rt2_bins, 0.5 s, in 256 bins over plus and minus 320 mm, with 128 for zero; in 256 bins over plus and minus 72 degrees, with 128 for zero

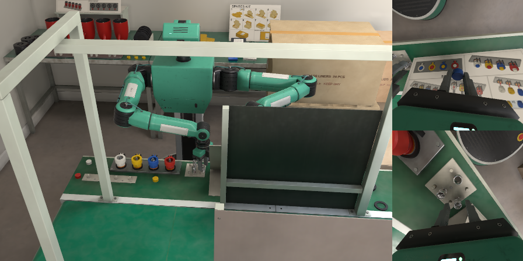R 473 140 44, 1 0 -100, -87 50 -1, 39. L 443 364 133, 21 -6 -98, 25 97 0, 28. Base. Camera 1988 273 1293, -82 -9 -56, -10 100 -2

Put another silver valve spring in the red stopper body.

0 128 128 128 128 128 128 255 128 128 128 128 128 128 254 128 128 128
